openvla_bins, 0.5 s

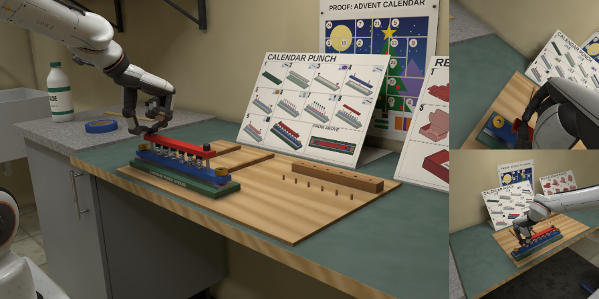R -185 -38 1131, 8 95 30, 74 -26 62, 2, tips 24 50 154, 26 81 156, 9 64 89, -14 60 80, -31 59 73. Base. Camera 1229, -5 -96 -28

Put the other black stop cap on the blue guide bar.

128 128 128 128 128 128 10 127 119 131 127 136 131 128 128 128 128 128 128 128 128 128 128 128 128
